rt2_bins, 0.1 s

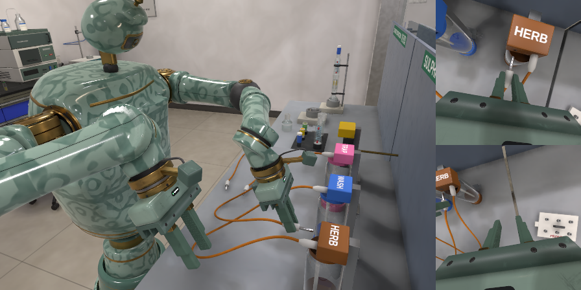R 460 -306 295, 45 1 -89, 0 -100 -1, 32. L 566 -81 207, 39 1 -92, 2 -100 0, 15. Base. Camera 649 -618 643, -38 83 -42, 92 40 -5

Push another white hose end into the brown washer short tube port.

0 128 128 128 128 128 128 181 132 128 128 128 128 128 255 128 128 128
